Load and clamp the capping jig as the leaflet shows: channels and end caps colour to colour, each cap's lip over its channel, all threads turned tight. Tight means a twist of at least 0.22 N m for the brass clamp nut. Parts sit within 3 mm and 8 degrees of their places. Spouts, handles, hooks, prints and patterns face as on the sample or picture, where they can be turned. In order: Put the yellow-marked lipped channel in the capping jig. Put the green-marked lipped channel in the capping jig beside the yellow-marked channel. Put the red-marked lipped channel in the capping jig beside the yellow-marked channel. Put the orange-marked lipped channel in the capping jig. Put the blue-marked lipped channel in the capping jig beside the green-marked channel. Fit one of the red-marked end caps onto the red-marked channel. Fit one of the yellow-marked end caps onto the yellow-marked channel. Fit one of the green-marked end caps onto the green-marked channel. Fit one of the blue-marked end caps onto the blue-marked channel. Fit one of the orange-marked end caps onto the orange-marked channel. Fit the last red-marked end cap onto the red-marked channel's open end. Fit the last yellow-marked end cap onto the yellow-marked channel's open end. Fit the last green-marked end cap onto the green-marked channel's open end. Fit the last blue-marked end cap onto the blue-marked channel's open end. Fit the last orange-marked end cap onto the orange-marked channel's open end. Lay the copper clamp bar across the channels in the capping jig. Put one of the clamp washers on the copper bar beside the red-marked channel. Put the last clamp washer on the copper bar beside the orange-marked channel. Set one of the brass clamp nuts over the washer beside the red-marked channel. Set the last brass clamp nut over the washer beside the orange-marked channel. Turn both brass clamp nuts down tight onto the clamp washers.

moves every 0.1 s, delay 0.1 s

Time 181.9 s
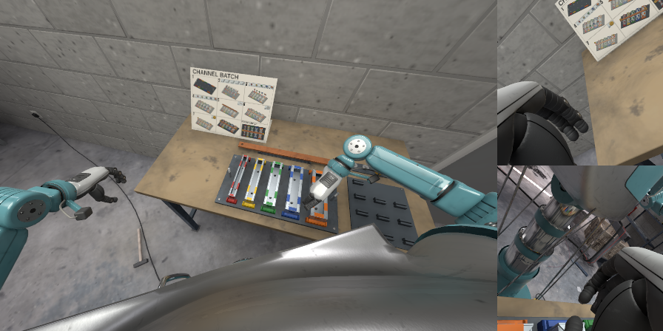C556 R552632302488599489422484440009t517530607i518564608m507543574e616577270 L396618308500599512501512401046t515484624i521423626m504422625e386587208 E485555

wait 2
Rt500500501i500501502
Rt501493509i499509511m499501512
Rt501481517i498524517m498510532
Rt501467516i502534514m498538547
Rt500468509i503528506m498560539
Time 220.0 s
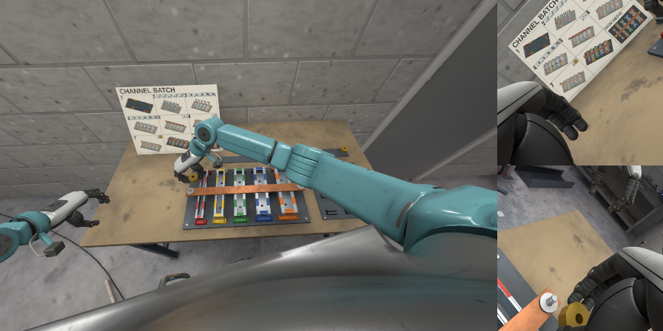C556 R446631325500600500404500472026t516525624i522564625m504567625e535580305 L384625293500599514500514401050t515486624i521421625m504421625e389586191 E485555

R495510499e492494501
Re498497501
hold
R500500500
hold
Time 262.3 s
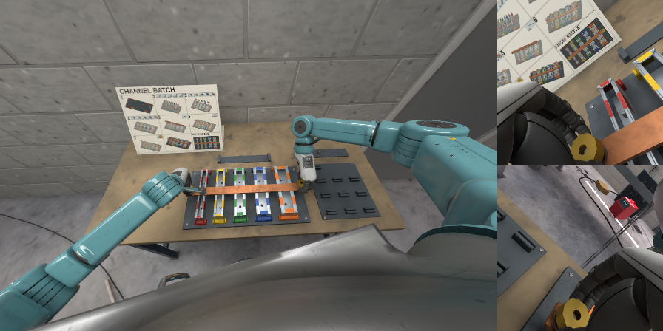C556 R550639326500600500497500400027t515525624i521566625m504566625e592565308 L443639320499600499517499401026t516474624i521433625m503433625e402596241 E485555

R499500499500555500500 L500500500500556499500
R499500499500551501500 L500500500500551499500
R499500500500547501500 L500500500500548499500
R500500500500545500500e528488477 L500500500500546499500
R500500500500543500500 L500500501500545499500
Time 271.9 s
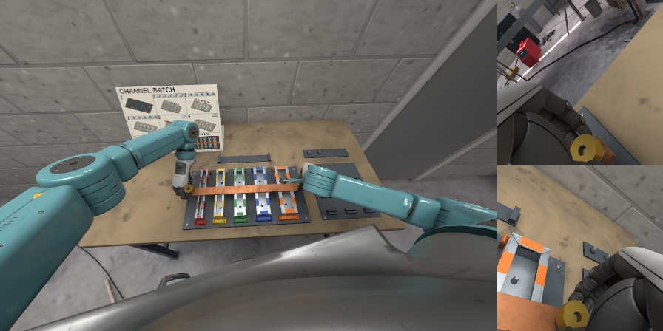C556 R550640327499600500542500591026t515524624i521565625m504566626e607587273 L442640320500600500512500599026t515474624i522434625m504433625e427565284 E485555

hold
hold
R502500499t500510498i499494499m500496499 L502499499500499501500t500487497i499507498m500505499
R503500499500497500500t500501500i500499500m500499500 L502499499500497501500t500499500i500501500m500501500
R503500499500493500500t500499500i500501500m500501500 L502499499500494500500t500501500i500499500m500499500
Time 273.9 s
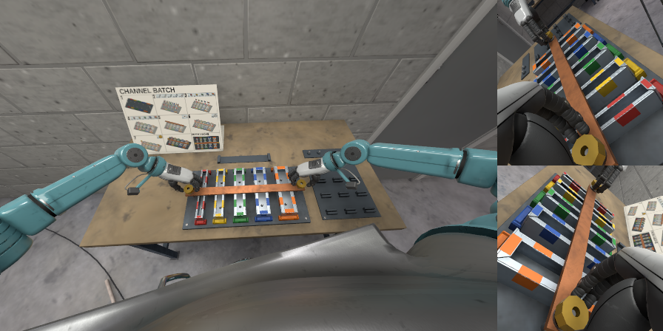C556 R550640327501600500401501512040t515519625i521574626m504574626e620558283 L443640320500600500402499479038t515480624i521427625m504426626e390572258 E485555

R499499499500458501500 L500501500500460500500
R500500500500458500500 L501500500500460500500e491505480
R500500499500457500500 L501500500500459499500
R500500499500455499500 L500500501500456500500
R500500499500453499500 L500500501501454500500
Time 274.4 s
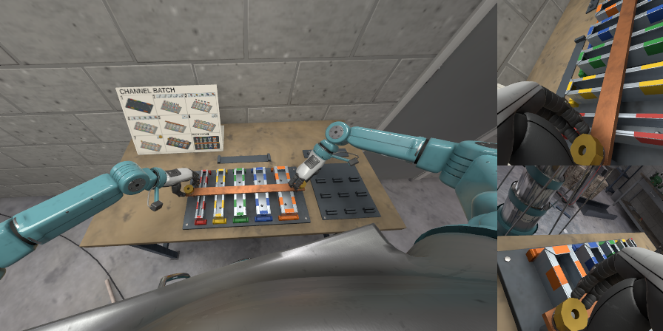C556 R549640326499600500420499440040t515519625i521574626m504574626e610565293 L443640320500600499440499420038t515480624i521427625m504426626e384574248 E485555

R500501500500449499500 L500499502501450500500
R501500500500444499500e466501527 L498499502501445500500
R501500500500441499500 L498500502501442501500
R501500500500441499500e471496520 L499500501500442501500
R501501499500441500500 L499500500500442501500
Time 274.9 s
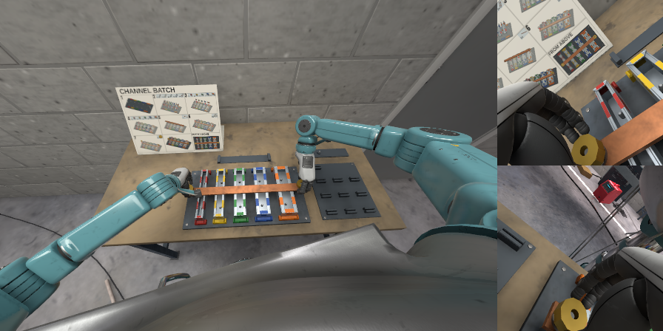C556 R550640326499600500504500400040t515519625i521574626m504574626e594567306 L443640321501600500529500404038t515480624i521427625m504426626e396590243 E485555

R501500500501441500500e482491514 L499500500500443501500e553519521
R501501500501449500500e487486513 L500501499499451501500
R501500500500460499500e490483512 L500501499499463501500
R500500500500476499500 L501501499499478501500
R500500500500490500500 L501500499
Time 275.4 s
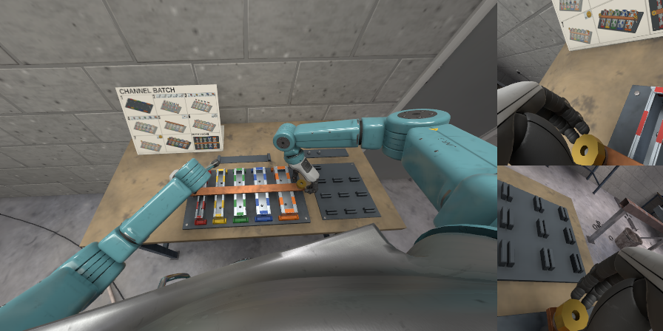C556 R550640326500600500580500440040t515519625i521574626m504574626e585562313 L443640321501600500591500458038t515480624i521427625m504426626e419599252 E485555

hold
R500500500
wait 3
L499500501
hold
hold
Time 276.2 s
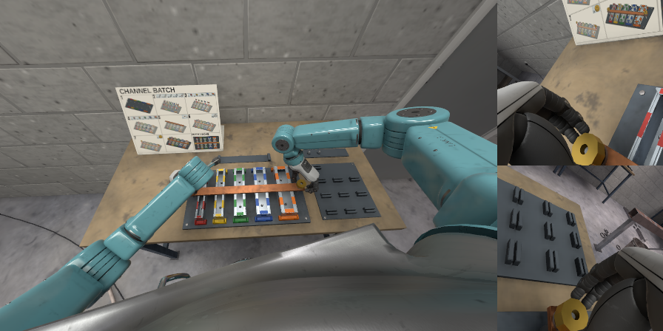C556 R550640326500600500582500443040t515519625i521574626m504574626e585561313 L443640320500600500592500461038t515480624i521427625m504426626e421599253 E485555

hold
Rt500506500i500495500m501494500 Lt500496500i500503500m500505500
R500500500500501500500i500494500 Lt500495500i500504500
Rt500506500i500494500m500494500 L500500500500501500500m500506500
R500500500500501500500t500501500i500494500m500494500 Lt500501500i500504500m500506500
Ri500499500m500494500 Li500504500m500506500
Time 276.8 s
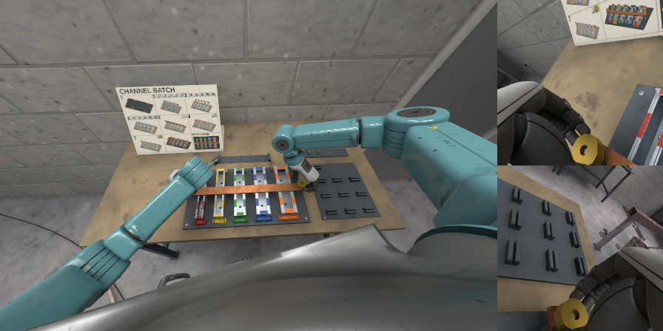C556 R550640326500600500582500442031t515523625i521569626m504568626e585561313 L443640321500600500592500460032t515478624i521430625m504432626e421599253 E485555

R500500500500501500500t500503499i500497499m500499499 L499501500500501500500m500501500
R500500500500503500500t501516496i500491497m500496497 L500501500500503500500i500504500
R500500500500508500500t502527492i499483495m500493496 L501500500500508500500i500504500
R499500500500526500500m500492497 L501500500500526500500t501488498i499506498m500506498
R499500499500546500500 L501500500500546500500t502476494i499513496m500510497e455490483
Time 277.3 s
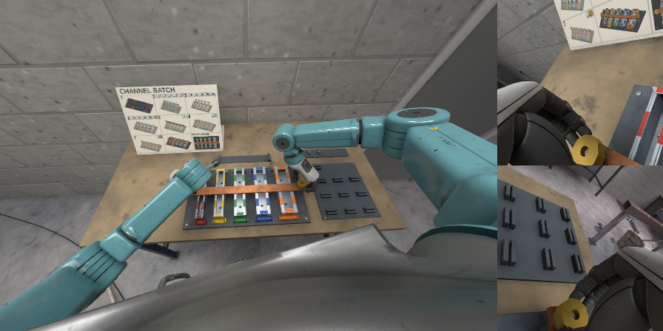C556 R550640326500600500576500435027t514525624i521567625m504566625e585562313 L443640321500600500587500451031t515480624i521434626m504434626e420599252 E485555

R499500499500557500500t504525492i499483495 L501500500500557499500t503467489i499519492m500513495
R499500500500559500500t505527491i499482494e521501489 L501500500499559499500t502471491i499517494m500510496
R499500500500559500500t505530489i499480493m501492497 L501500499500560499500t502469490i499519493m501511496
R499500500500558500500t506533488i499478492m501491497 L501500499500559499500e456465493
R499500500500556501500 L500500498500557499500
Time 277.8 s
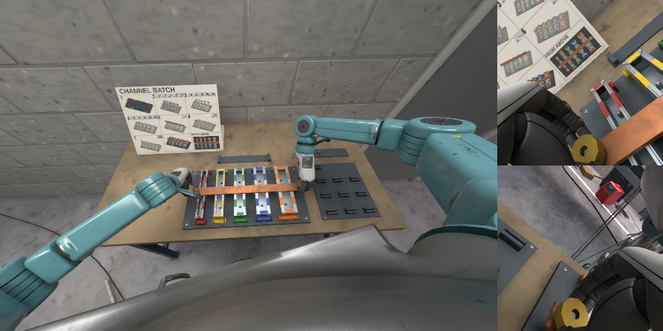C556 R550640326500600500484500401026t514525624i521567625m504565625e593563308 L443640320500600500504500400026t516476624i520435625m504436625e395590243 E485555

R500500500500554501500 L501501498499555499500
R500500500500552500500e533491475 L500501498499550499500e483463519
R500500500500550500500 L499500499500544499500
R500500500500537500500 L499500499500530499500
R500500500500517500500 L499500500500514500500
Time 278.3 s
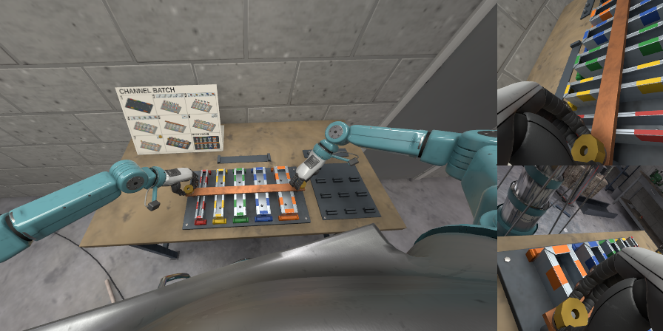C556 R549640326500600500411500454026t514525624i522567625m504565625e610560295 L443640320500600500426500433026t516476624i520434625m504436626e383572249 E485555

R499500500500504500500
hold
hold
R500500500501516500500 L499500500499516500500t501470490m500512495
R500500500500533500500 L499500499499533500500
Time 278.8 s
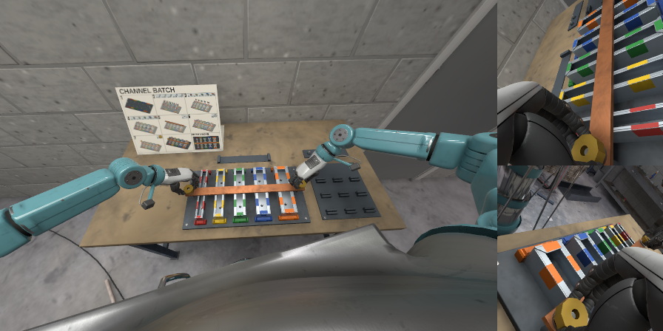C556 R549640326500600500407500464026t514525624i522567625m504565625e613559293 L443640320500600500420500440026t516476624i520434625m504435626e383570251 E485555

R500500501500540500500 L499500499500541500500
R501501501500540499500t508533488 L499500500500541500500
R501500501500536500500 L499500500499536500500
R501500501500531500500 L499499500499531500500
R500500500500528500500 L499499500500529500500t500474491i500518494m502511496
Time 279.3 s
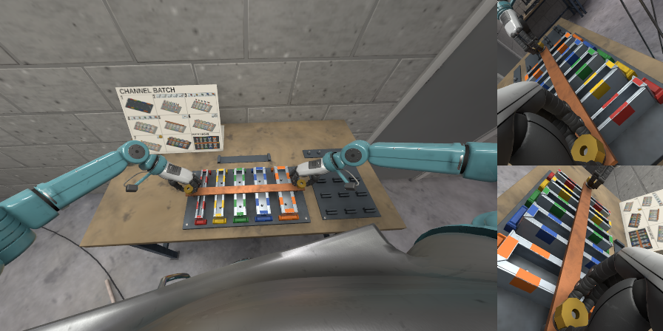C556 R550640327500600500404500529025t513526624i522567625m504565625e620554285 L443640320500600500400500502026t515476624i520434625m503436625e391571261 E485555

R500500500500527500500 L499500500500531500500t500472490i500519493m502511495
R500500501500525500500t511532488 L499499500500531501500t500471490i500520493m501512495
R501500502500517500500 L499499500500521501500
hold
Rt515532487
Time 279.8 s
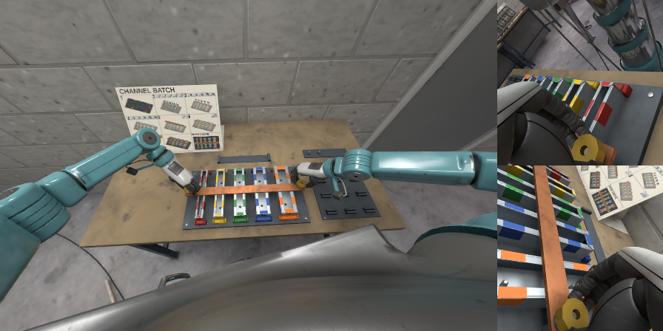C556 R550640326500600499421500562025t510526624i523566625m504565625e622554281 L443640320500600500411500546026t516476624i520434625m503436625e402570271 E485555

hold
hold
R500500501500511500500 L499500500500514500500
R500500501500519500500 L499500500500528500500t498471490
R500500501500515500500t514532488i497478492 L499499500500529500500
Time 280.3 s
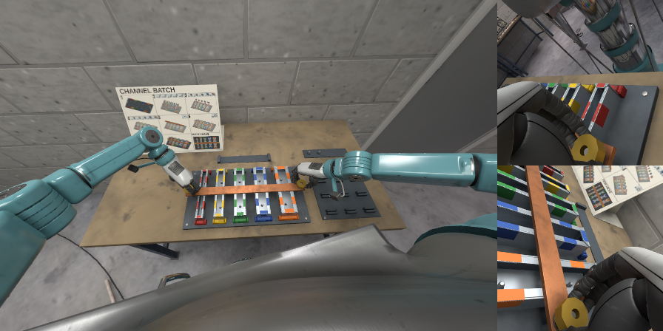C556 R550640327500600500427500568025t512526624i523566625m504565625e623554281 L443640320500600500418501557025t517476624i520434625m503436625e404570273 E485555

R500499501500507500500 L499499500500521500500
Rt515533487 L499499500500512500500
Lt494471489m502510495
hold
hold
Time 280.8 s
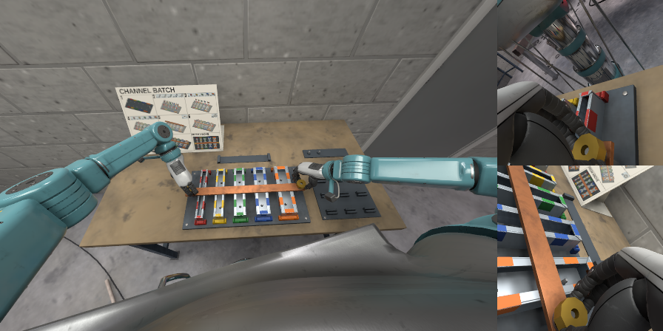C556 R550640327500600500433500575025t513526624i522566625m504564625e622556280 L443640320501600499435501576025t518476624i520434625m503437625e412569278 E485555

hold
Lt494471489m501511495
R499500500500506500500 L499499500501507500500e504495504
R499500500500515500500 L499500500501518500500
R499500500500517500500 L499499500500520501500t494472489
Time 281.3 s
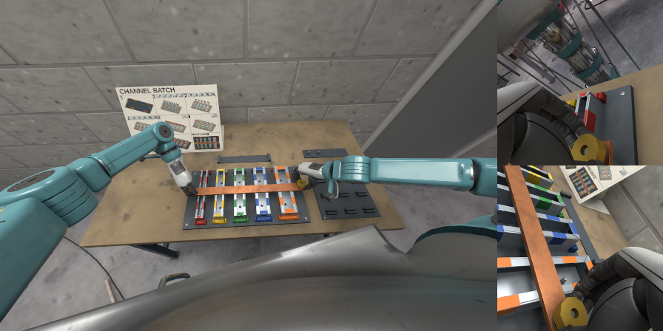C556 R550640327500600500437500578025t514526624i522566625m504564625e622556280 L443640320501600500440500580025t517475624i520433625m503436625e413568278 E485555

R499500500500511500500t514533486m500493497 L499499500500512501500
Lt492472490i501522492
L498499500500502500500
hold
Lt491472490
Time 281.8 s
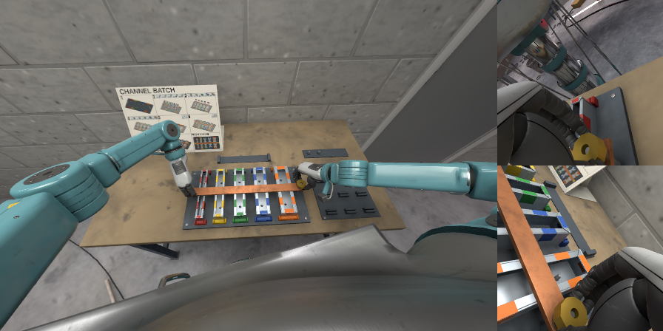C556 R550640327500600500447500585025t514526624i522566625m504564625e622558279 L443640320500600499451501587025t517475624i520433625m503437625e418567281 E485555

hold
R499499500500503500500 L498499500501503500500
R499499500500511500500 L498500500501511500500
R499499500500518500500t515533487 L498500500500518500500
R499499500500515500500 L498499500500515501500t491471489
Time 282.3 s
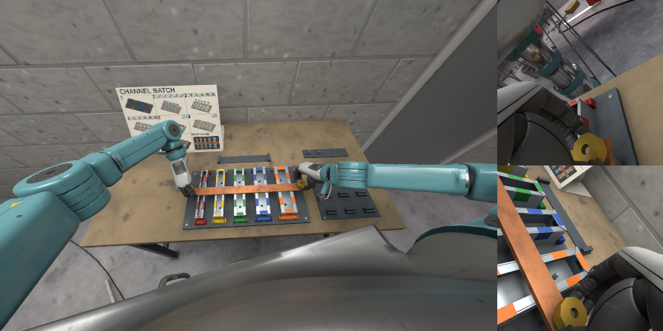C556 R550640327500600500455500589025t513526624i522567625m504564625e622559279 L443640320501600500459500591025t517476624i521433625m503437625e419567281 E485555

hold
R498499500500503500500
hold
hold
R498500500500511500500 Lt490472489i498520492
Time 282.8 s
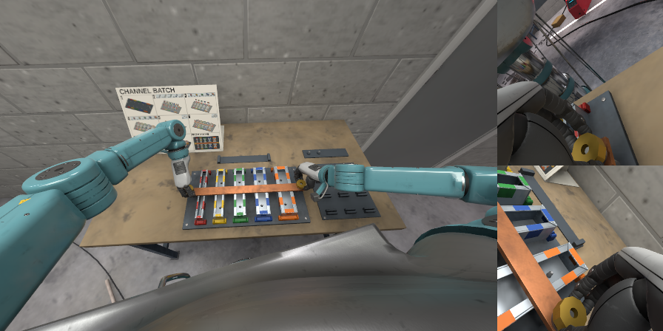C556 R550640327500600500462500593025t513526624i522567625m504564625e621561279 L443640320500600500467500594025t516475624i522434625m502437625e422567282 E485555

R498500500500519500500t517534486i498477491m500494498
R499499500500516500500
R499499500500508500500
hold
hold
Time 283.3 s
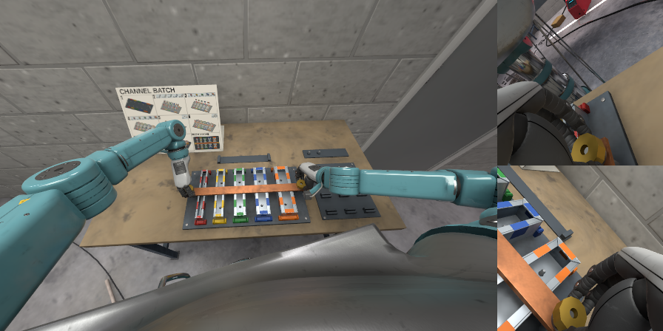C556 R550640327500600500479500598024t511526624i523566625m504564625e620564279 L443640320500600500467500594025t515475624i521433625m502436625e422567282 E485555

R499500500500501500500t511518496i498488497m500497499 L499500500500500500500t495486496i500511497m501506498
R499500500500500500500t499500500i500499500m501500500 Lt501500500i500501500m500501500
R500500500500499500500t500499500i500501500m500501500 L500500500500499500500t500501500i500499500m500499500
Rt501499500i500502500m500502500 L500500500500499500500t500502500i499498500m500498500
Rt502499500i500502500m500503500 Lt499502500i499498500m500497500
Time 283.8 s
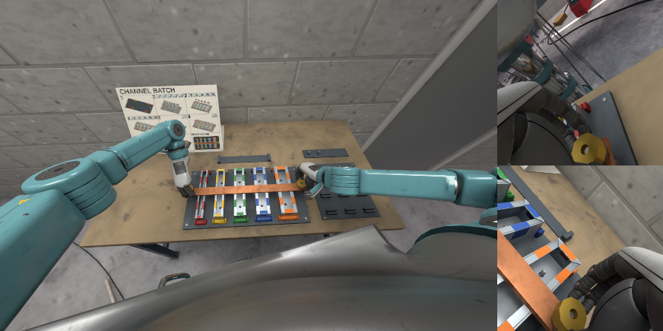C556 R550640327500600500477500597028t510524624i523568626m504565625e620564279 L443640320500600500465500594029t516477624i522431625m502435625e422567282 E485555

Rt502498500i500503500m500503500 Lt499502500i500498500m500497500
Rt503492500i499509500m500508500 Lt500507500i500492500m501489500
Rt504491500m500509500 Lt500505500i500493500m502490500
Rt503495500i498505500 Lt500503500i500496500m502493500
Rt502499500
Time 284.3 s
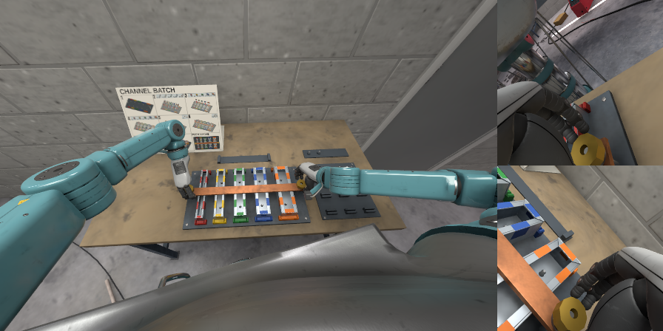C556 R550640327500600500478500597044t514516624i522577626m504574625e620564279 L443640320500600500465500594044t515483624i522424625m503424626e422567282 E485555

R500494500500499500500 L500494500
R500483500t501501500 L500483500
R502473500 L498473500
R506468500 L494468500e478484499
R513468501 L487468499e477483498
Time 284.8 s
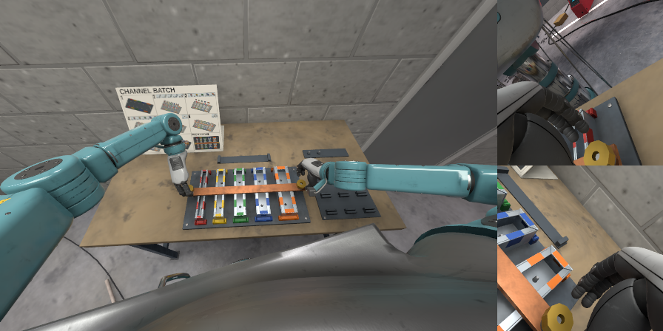C556 R551632327500600500477500597045t515517624i521577626m504576625e622560279 L442632320500600500466500594044t515483624i522424625m504423626e417565282 E485555

R521470502 L479470499e477483496
R524475502 L476475499
R521482501 L480482499
R514489501 L487490499
L494496500
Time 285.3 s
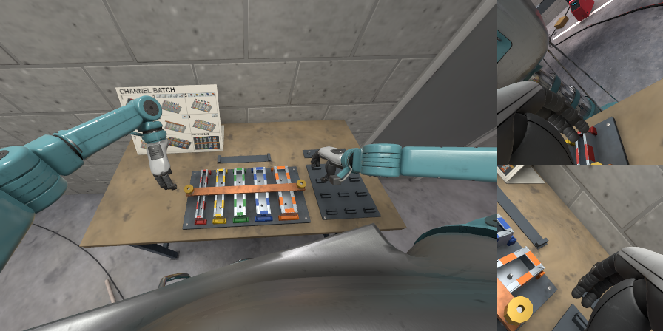C556 R561619327500600500477500597045t515517624i521577626m504576625e628543274 L432619319500600500465500594044t515483624i522424625m504423626e407557280 E485555

hold
L500500500
hold
hold
hold
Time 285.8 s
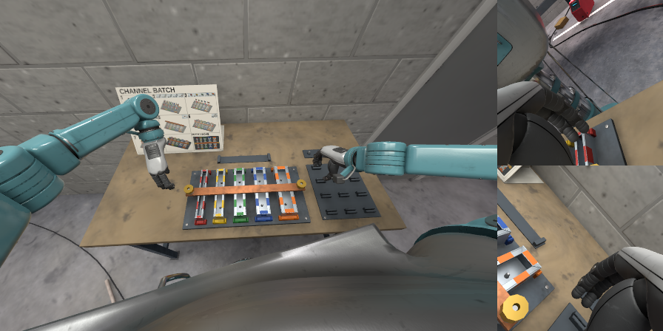C556 R562619327500600500477500597045t515517624i521577626m504576625e628541273 L431619319500600500465500594044t515483624i522424625m504423626e406556280 E485555

hold
hold
hold
hold
hold
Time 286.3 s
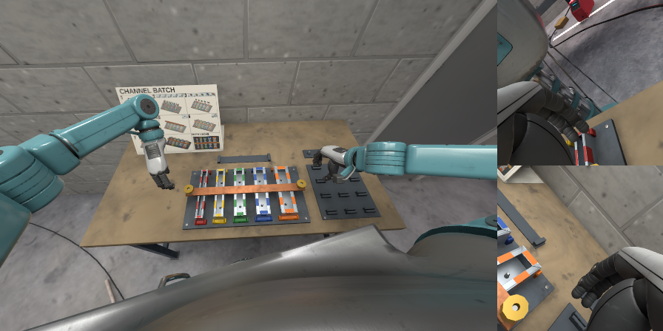C556 R562619327500600500477500597045t515517624i521577626m504576625e628541273 L431619319500600500465500594044t515483624i522424625m504423626e406556280 E485555

done
